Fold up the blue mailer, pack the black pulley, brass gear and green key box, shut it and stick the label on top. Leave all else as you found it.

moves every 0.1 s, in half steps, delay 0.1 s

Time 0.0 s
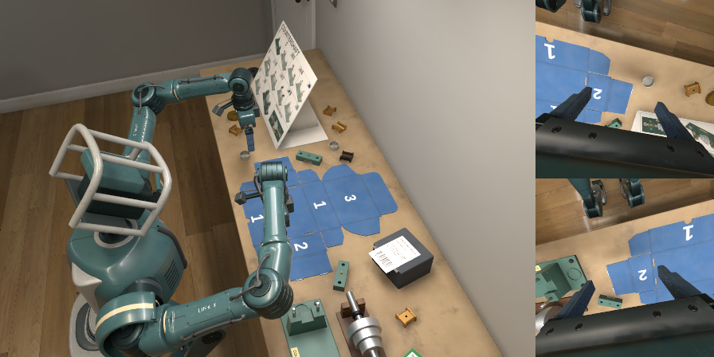C544 R486770470499600500478499598110e483727395 L464769569500600500478500598110e391729575

hold
R500494500 L500494500
R500480500e500482500 L500480500e500482500
R500464500e500464500 L500464500e500464500
R500456500e500456500 L500458500e500456500
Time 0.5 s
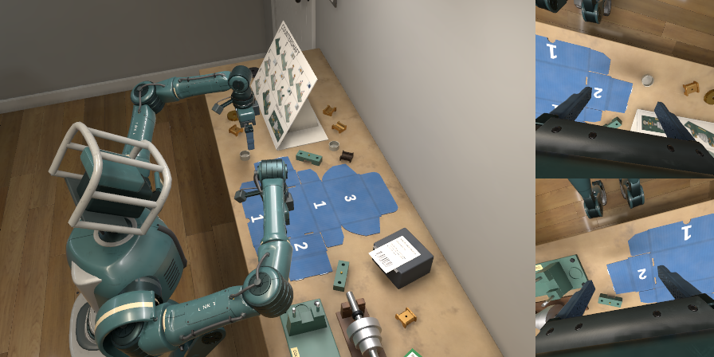C544 R486765470499600500478499598110e483723395 L464765569500600500478500598110e391725575

R500462500e500460500 L500464500e500460500
R500476500e502472499 L500476500e498472501
hold
hold
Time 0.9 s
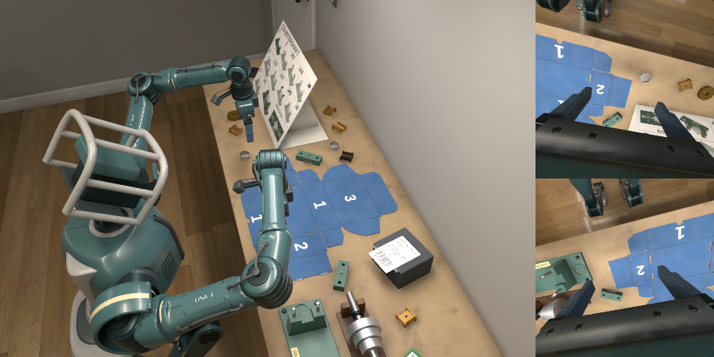C544 R486760470499600500478500598110e483717395 L464759569500600500478500598110e391720575

hold
hold
hold
B500501500
B500505500
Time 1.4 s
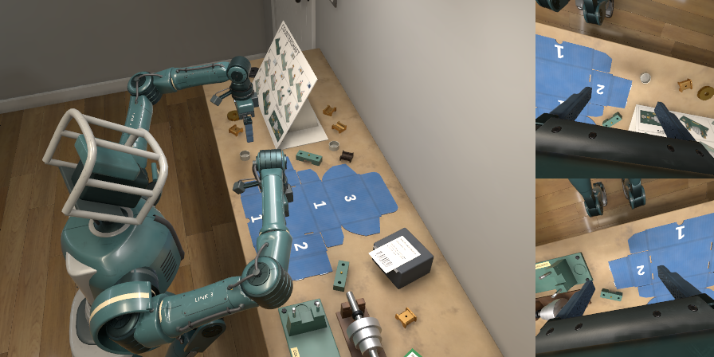C544 R486760470499600500478499598110e483717395 L464759569500600500478500598110e391720575

B499510500
B498516500
B498521500
B497526500
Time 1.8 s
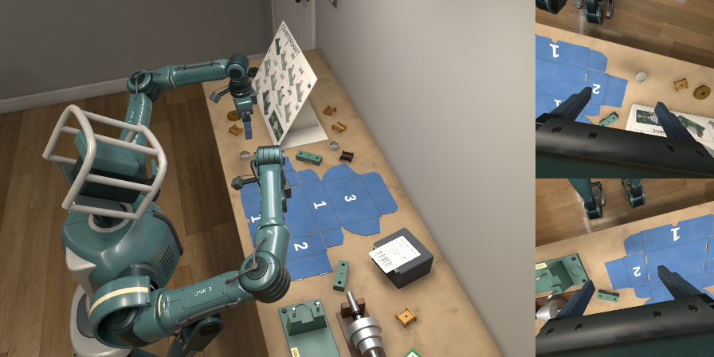C544 R484760475499600500478499598110e481717401 L462759574500600500478500598110e389719581

B497530500
B497533501
B497535501
B496537500
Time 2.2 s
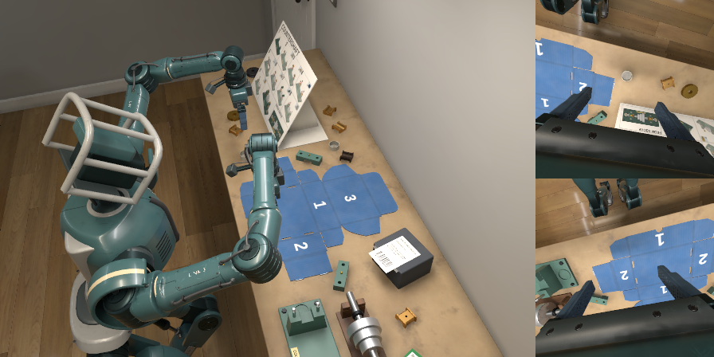C544 R480760489499600500478499598110e477717414 L458759588500600500478500597110e385719594

B496537500
B496536500
B497535500
B497533500
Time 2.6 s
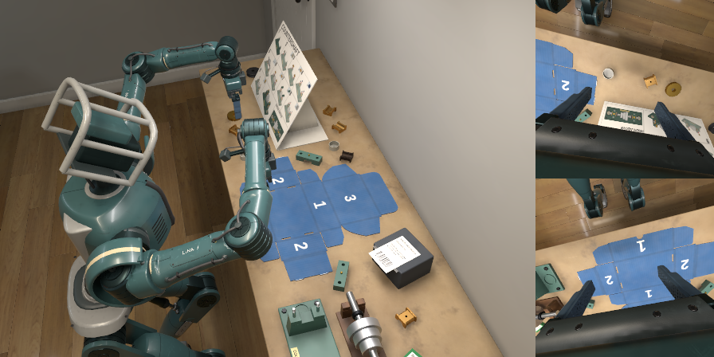C544 R475760502499600500478499598110e473717425 L453759601500600500478500597110e381720605

B497529501
B497526501
B498520500
B499515500
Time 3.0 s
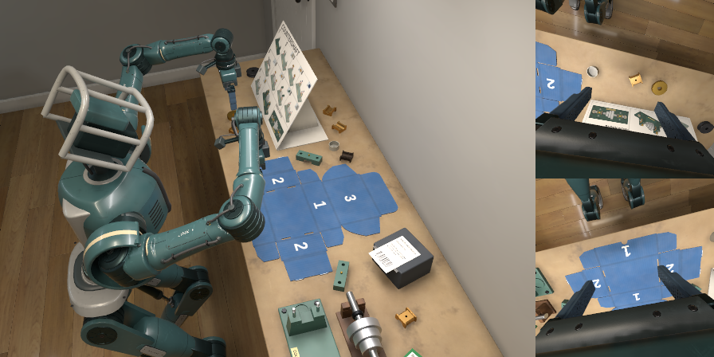C544 R471760514499600500478500598110e468717440 L449759613500600500478500597110e376720619

B499509500
hold
hold
hold
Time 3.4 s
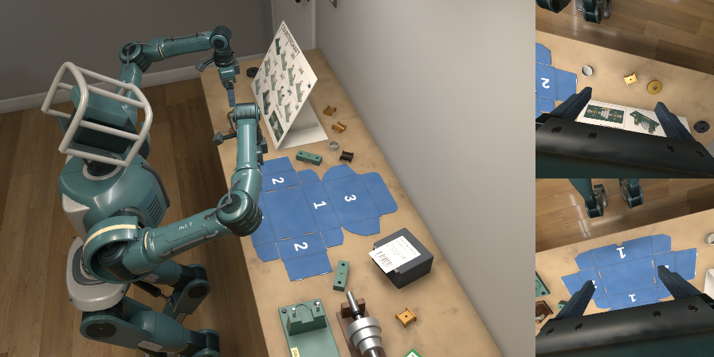C544 R470760517499600500478500598110e467717442 L448759615500600500478500597110e375720621

hold
hold
hold
L504500499
L510502497503502495500
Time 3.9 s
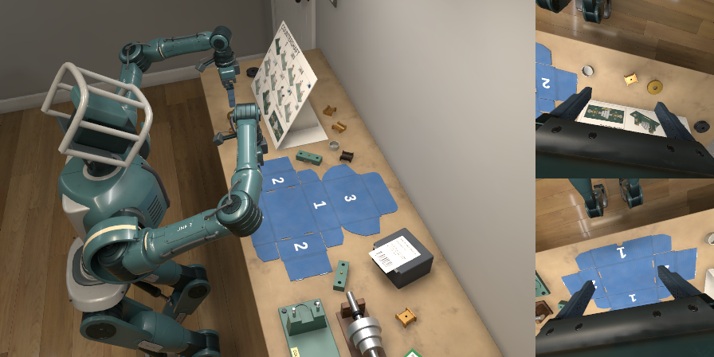C544 R470760516499600500478499598110e468717442 L448759615500600500478500597110e375719621

L518504497504506493500
L528504495507510488500
L541504489510512483500e511506501
L552502484511516478500e513512503
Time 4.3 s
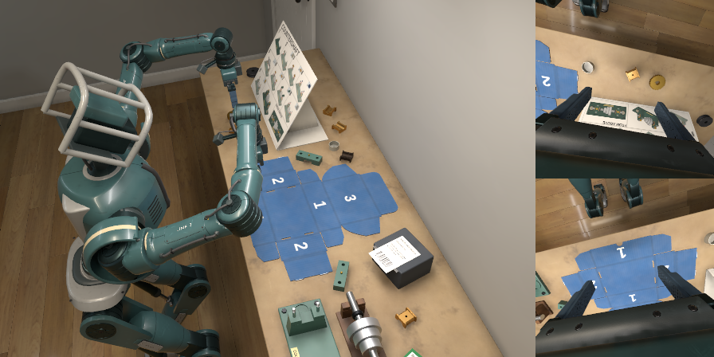C544 R470760516499600500478500598110e468717442 L452760615505600503481498598110e376719621

L561502479512520474500e515506500
L570498475514524469500e516506500
L577492464515528465500e519512501
L584488452516532458500e521514501
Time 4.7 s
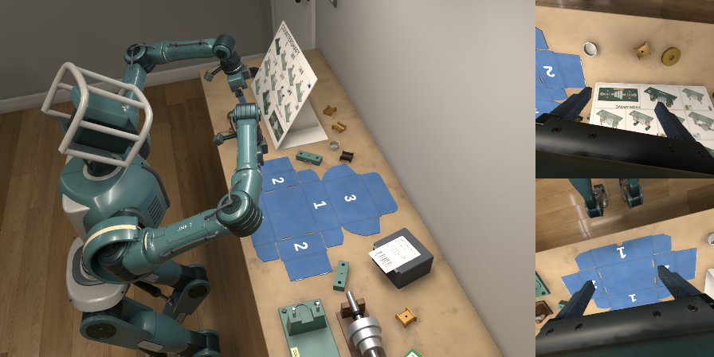C544 R470760516499600500478500598110e468717442 L464760611524597510494491599110e379721621

L586482443517536456500e519514501
L588472437520542451500e521522502
L588464435525550448500e519526503
L582462443533554447500e514528505
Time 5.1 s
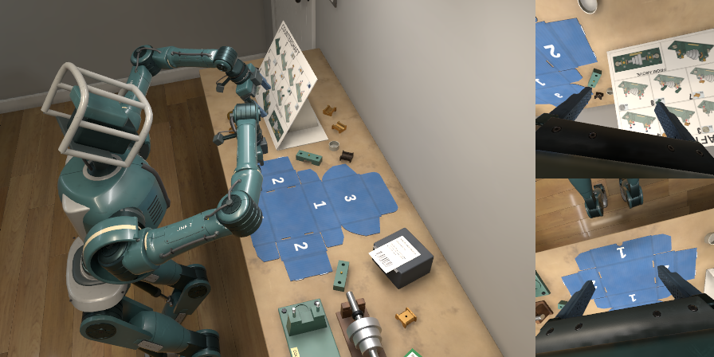C544 R470760516499600500478499598110e468717442 L483756599555583512516476596110e384724621

L576458452545558444500e511526503
L567458465558560445500e504528505
L553462473568558446500e496532507
L542464472579556447500e496534507
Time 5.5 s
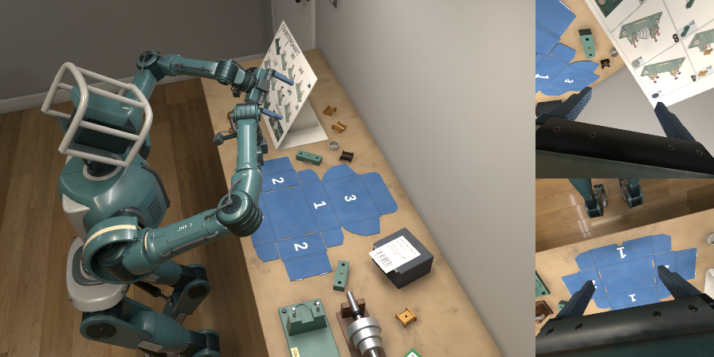C544 R470760516499600500478499598110e468717442 L499748589585553503535439571110e387729622

L527468464585554448500e495528505
L514474451591556446500e491530506
L500482438595556445500
L487486429596554443500
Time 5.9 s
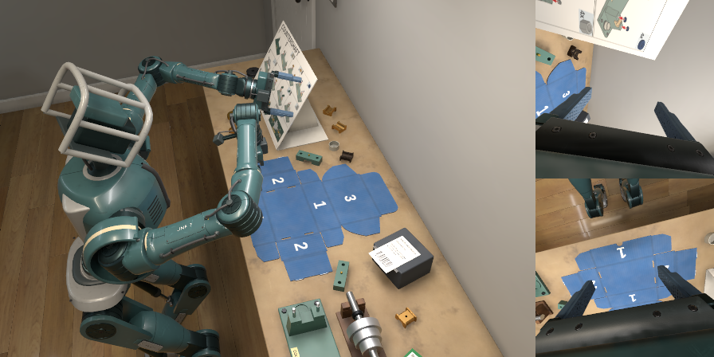C544 R470760516499600500478499598110e468717442 L506742581597521487522403507110e386736623

L476488419594554441500
L467488416588554441500
L460488413583554440500
L457492416580552443500
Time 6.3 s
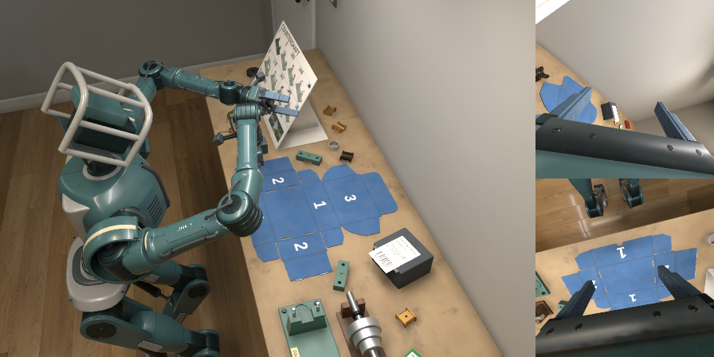C544 R470760516499600500478499598110e468717442 L501739565589500455472422444110e385740624

L454504423579552447500e517496495
L454522438577550454500e517496495
L456542454578548460500e517496495
L456558466579548464500e519498495
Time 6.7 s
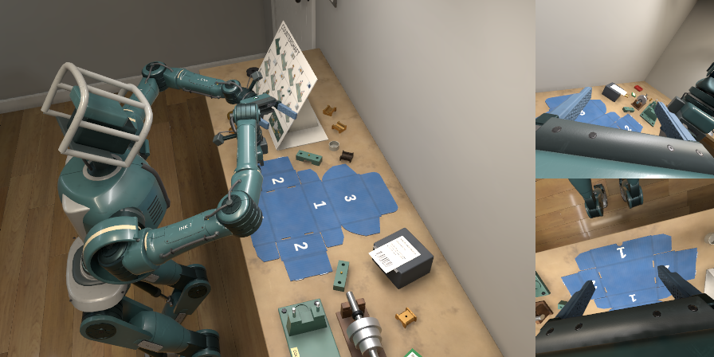C544 R471760516499600500478499598110e468717442 L492740549566506425428480434110e388740623

L454568475582550465500e519498495
L449574481582552467500e525492491
L442574485580558468500e525490491
L437568490577562469500e525492491
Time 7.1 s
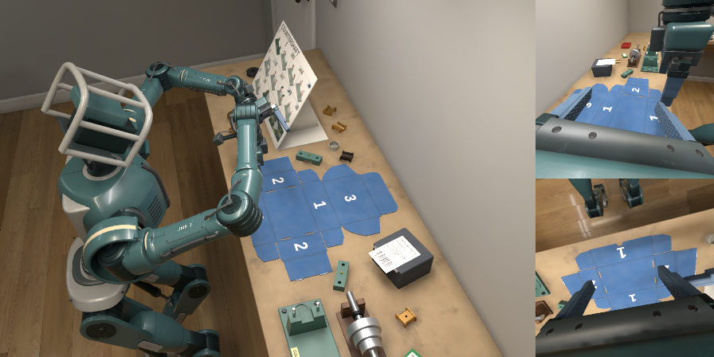C544 R470760516499600500478500598110e468717442 L482753543542540418410532469110e393739622

L434558495571566472500e528488488
L438548502564566476500e528488488
L444540509559562480500e526492489
L451534517555560481500
